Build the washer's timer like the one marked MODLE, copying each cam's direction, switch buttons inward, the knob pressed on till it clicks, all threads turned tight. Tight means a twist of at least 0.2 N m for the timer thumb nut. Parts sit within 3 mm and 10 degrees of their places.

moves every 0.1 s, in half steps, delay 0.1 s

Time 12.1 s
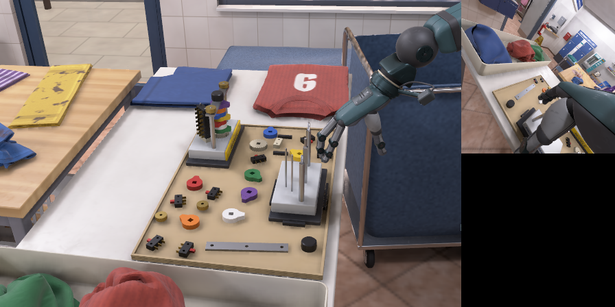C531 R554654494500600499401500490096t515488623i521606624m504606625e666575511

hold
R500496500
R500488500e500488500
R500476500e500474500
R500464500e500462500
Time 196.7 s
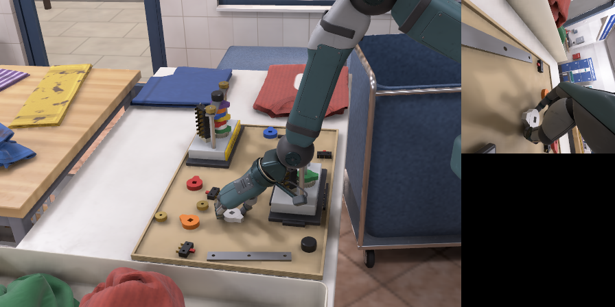C531 R491698508483587547406500466023t515520625i515571626m507544574e557569489

Rt501505499i501493499
Rm500500497
R500502500m500500497
hold
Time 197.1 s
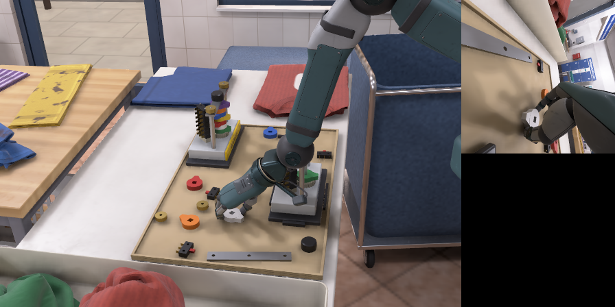C531 R491698508483587547406500466022t515520624i515571626m507544571e557569489

hold
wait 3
R499500503492508497500
R498500505475526493500
R495498509461540490500
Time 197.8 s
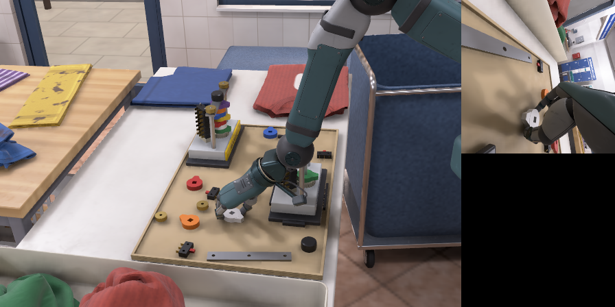C531 R491698508484588545405500468022t515520624i515571626m507544569e557569489

R496498510456550493500
R496500510455556495500
R498500512457558501500
R500502511458558505500
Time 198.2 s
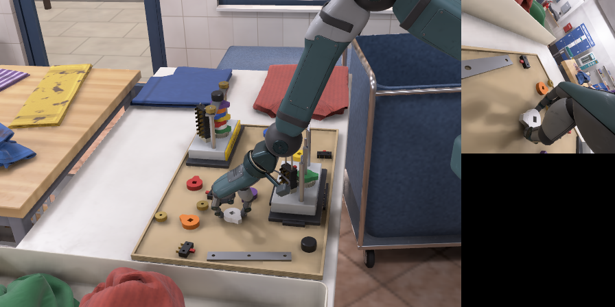C531 R491698508500598520400499501022t515520624i515570626m507544569e559568491

R502502510458560509500
R504502509462556514500
R506502508469548515500
R505502507479534511500
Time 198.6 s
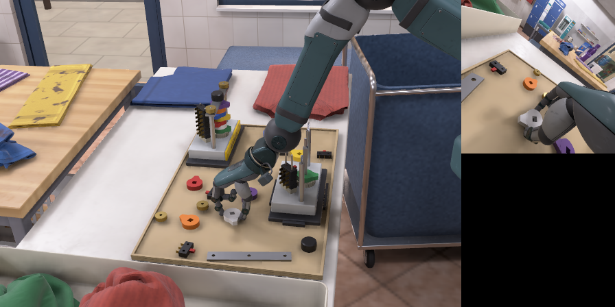C531 R491698509496600491409500542022t515520624i515570626m507544569e559568493

R502502504487518505500
R501502502494508502500
hold
hold
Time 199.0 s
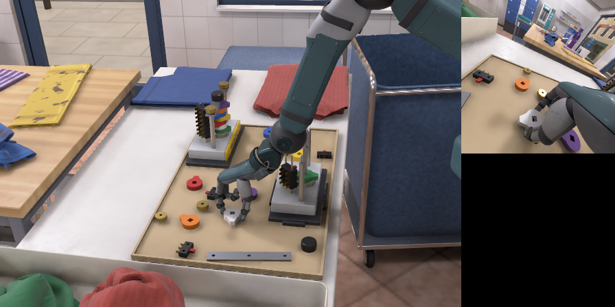C531 R491698509488598482417500556022t515520624i515570626m507544569e559568494

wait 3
Rt501503500i500497500
Rt499500500i500499500
Rt500498500i500502500
Rt500496500i500505500
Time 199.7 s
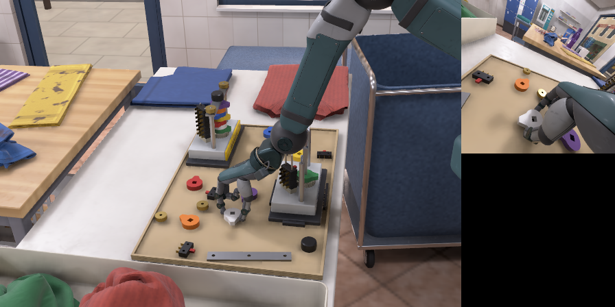C531 R491698509487597482418500557023t515519625i515570626m507544569e559568494

Rt500493500i500511500m500500501
Rt501492500i500511500m500500503
Ri500511499m500500504
Ri499508499
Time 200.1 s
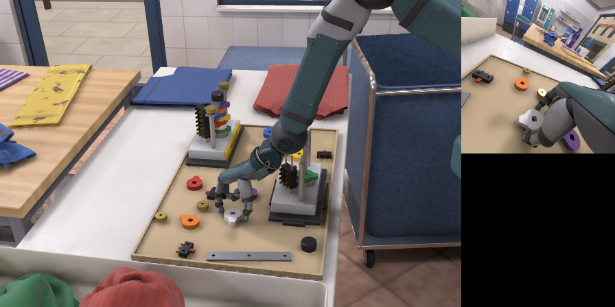C531 R491698509488597482418500557033t515512624i516578626m507544571e559568494

Rt500502500m500500502
Ri500499500
Rt500503500i500496500
Rt500504500m500500501
Ri500497500
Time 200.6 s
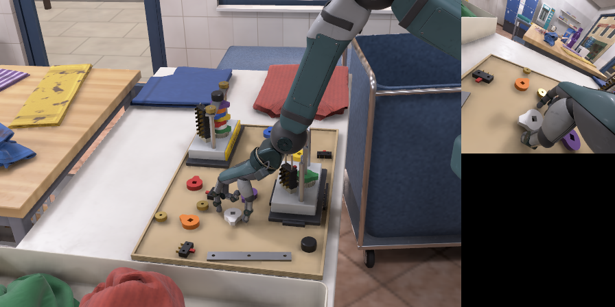C531 R491698509488598482418500557036t515512624i515582625m507544573e559568494

Rt500504500
Rt500504500
hold
Rt500504500
hold
R501500502499502503500
R501500502497504503500
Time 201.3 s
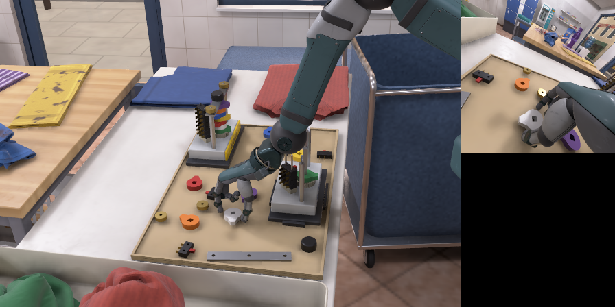C531 R491698509488598482418500557032t515514625i515579625m507544574e559568494

R503502501
R503502501498502501500t500501500
Rt500499500
hold
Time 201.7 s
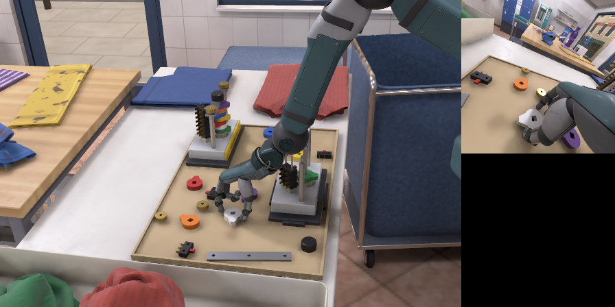C531 R492698509486597480419500559029t516517624i515579625m507544574e559568494

Rt499498500
Rt499497500
hold
Rt499497500
Rt499497500
Rt499497500
Rt499497500
Rt499504500i500495500
hold
Rt500505500
Rt500505500i500496500
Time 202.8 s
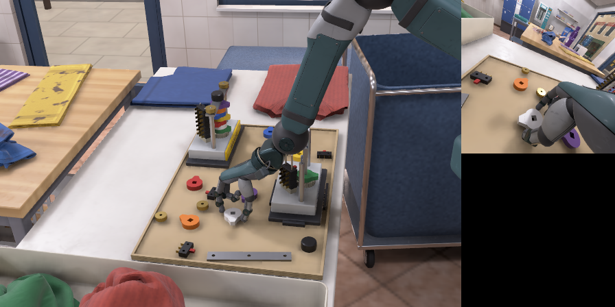C531 R492698509486597480419500559028t516516624i515576625m507544574e559568494

Ri500496500
Rt499500500
Ri500496501
Ri500496501
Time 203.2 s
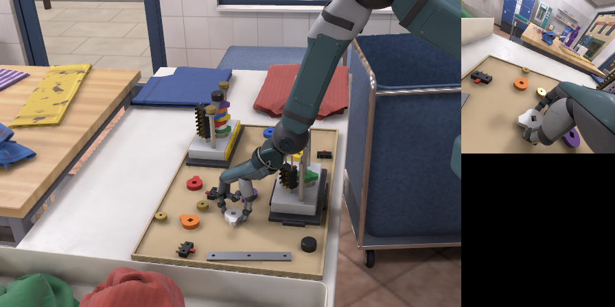C531 R492698509486597480419501559025t516517625i515572625m507544574e559568494

Ri500496500
Ri500493500
Ri500492500
Rt500504500i500496499
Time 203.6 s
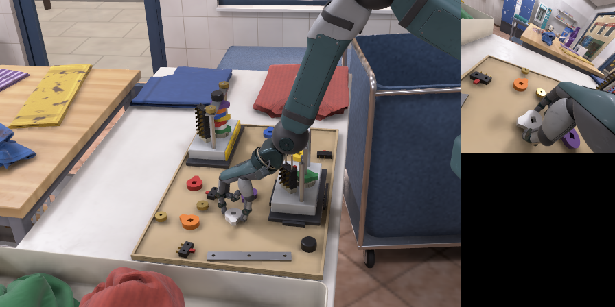C531 R491698509486597481419500559025t515516625i515569626m507544574e559568494

Rt501509499i501493498m500500498
Rt501513498i502490496m500500497
Rt501513498i502489497
Rt500513498i501488497m500500497
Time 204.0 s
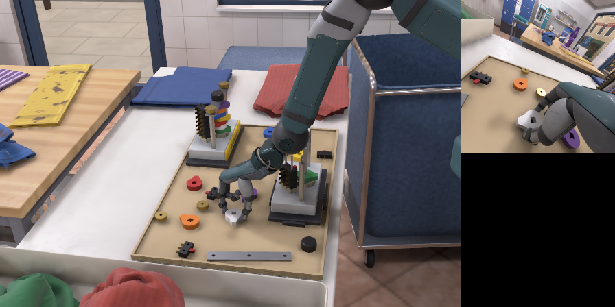C531 R492698509486597481419500559023t515517625i515567626m507544573e559568494

R498490501503494497500m500500497
R497472499509484490500t501513498m500500497
R497448499517466478500t501511499i501490498m500500497
R502432499526444463500t501507499i501493498m500500497
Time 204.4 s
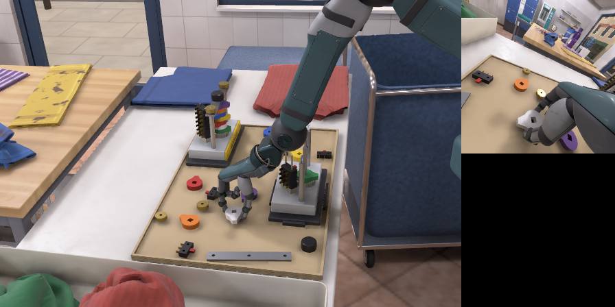C531 R492696509490598483416501554022t515518624i515567626m507544569e561566493

R509426501530426453500m500500497
R515430500528414449500m500501498
R522438501524410449500t500509499i501492499
R528446504518406451500t500510499i501491499m500501499
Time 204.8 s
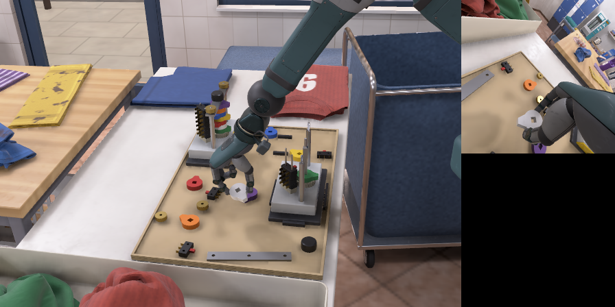C531 R495682510524597506403523511023t515517624i515567625m507544566e566558490

R531450506512404451500t501511499i502490498m500500498
R535456507504402453500t500511498i502488497
R541460509497400456500t500512498i502487496
R547462513490400456500
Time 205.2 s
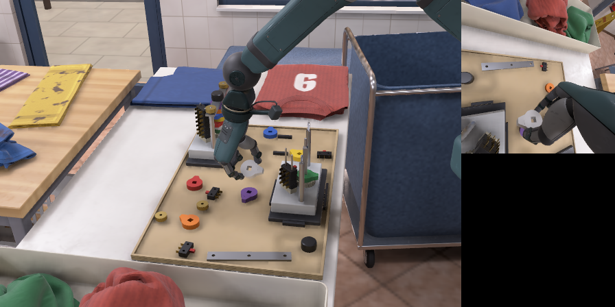C531 R502671513539584539429554454023t515518625i515567626m507545564e567557489

R551462518482402458500t501513498m500501499
R556464520472404460500i502488497
R560464523465404463500
R564466527455408465500
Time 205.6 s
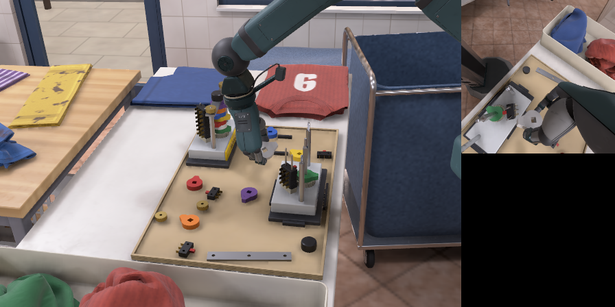C531 R512662517528579554494558418023t515518625i515567625m507545563e567558490

R572468532447416468500
R577474537441424473500
R570486533444442480500
R553502523458462487500
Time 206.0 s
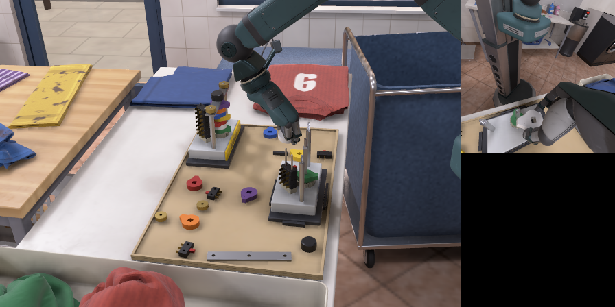C531 R526656523516592536556521420023t515518625i515567625m507545563e569557496

R531510513473480492500
R515510505488490497500t501511499i501490498
R506506500495496498500t501508499i501493499
Rt501506499i501494499m500499502
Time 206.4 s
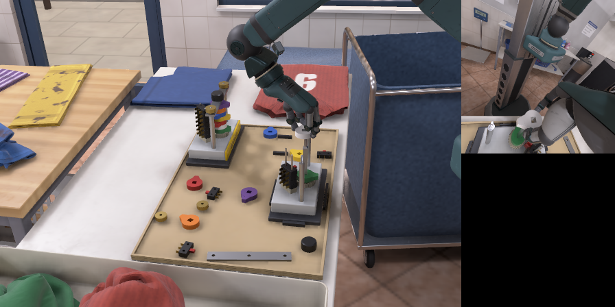C531 R534657526517597518571501430023t515518625i515567626m507545563e570559501

R500500500m500499503
hold
hold
hold
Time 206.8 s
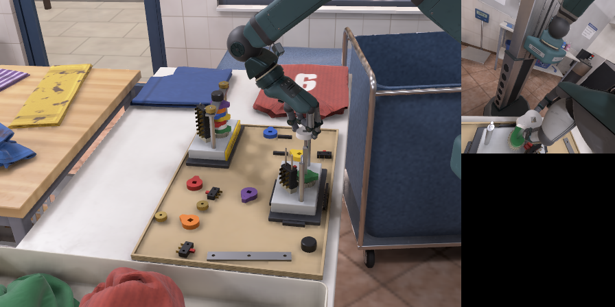C531 R534657526517597517572500430023t515518624i515568626m507544565e569559501

R499502498504504498500
R500506496506506498500
R500516496506506498500
R499526498
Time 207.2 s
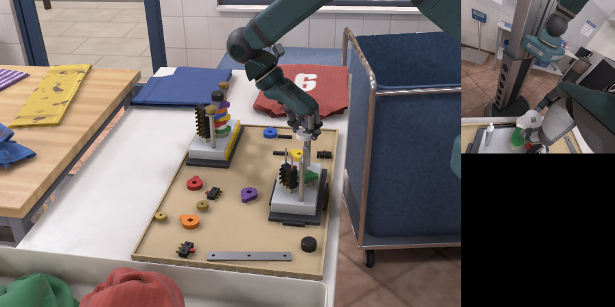C531 R534658525519596519570501428023t515518624i516568626m507544566e569560501

R500532500
R500534500
R500538500m500500501
R500546500501500502500
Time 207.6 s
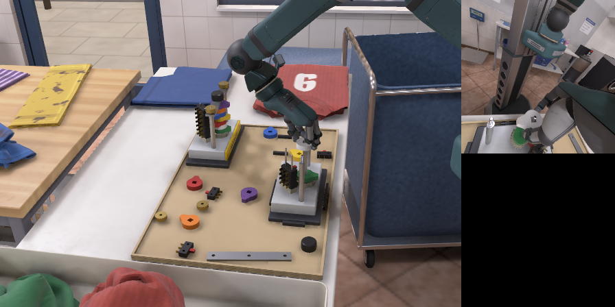C531 R534665525519596519569501428023t515518624i515568626m507544566e567562501

R500560500
R500570500
R500562500
R500544500t500508499i500492498
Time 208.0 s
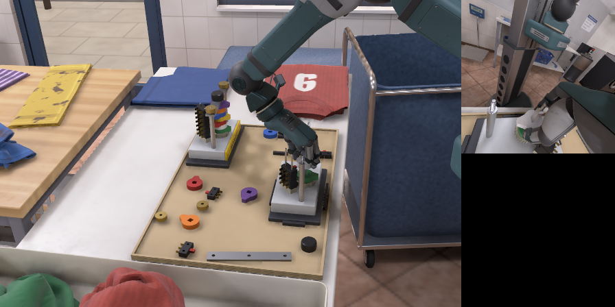C531 R534678525519596520569501428023t515518624i515568626m507544566e563569503

R500522500t500506499i500493498
hold
hold
hold
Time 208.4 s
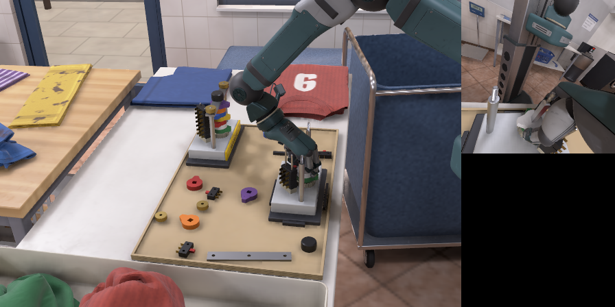C531 R534682525519596520569501428023t515518624i515568626m507544566e561572504

Rt500505500i501495499
Rt500502500i500498500
Rt500499500i500501500
Rt500497500i500503500
Rt500495500i500505500
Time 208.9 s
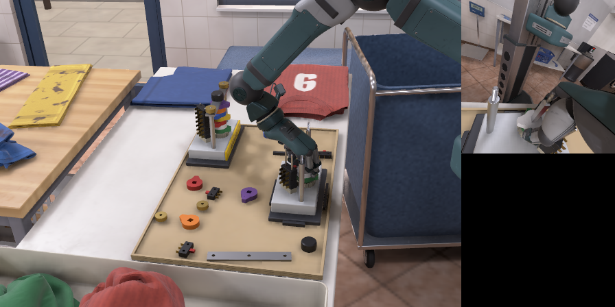C531 R534682525519596520569502428025t515517624i515569626m507544567e561572504

Rt500493500i500512500m500499503
Rt500497500i500509500m500499505
Rt500501500i500505500m499500506
Rt500503500m499500505
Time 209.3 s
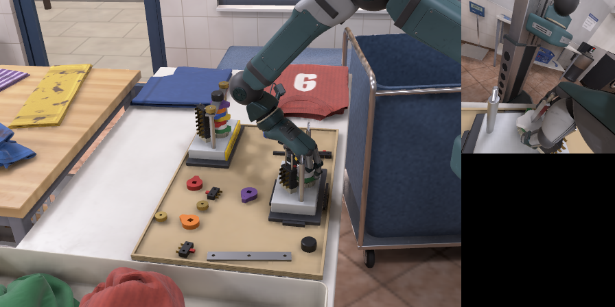C531 R534682525519596520569502428035t515511624i515579626m507543570e561572504

hold
R500494500
R500468500t500501500
R500436500
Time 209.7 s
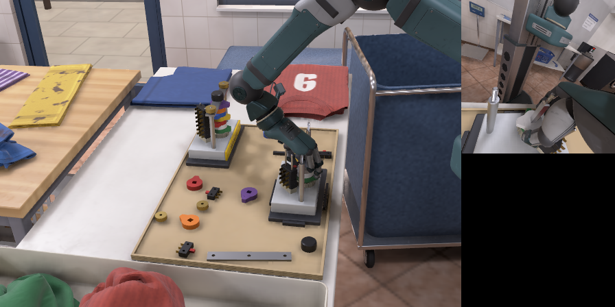C531 R534681525519596520569502428032t515514624i515579626m506543574e561572504

R499402498506506500500
R489386500516516502500
R455406506538540508500
R418442511556564513500
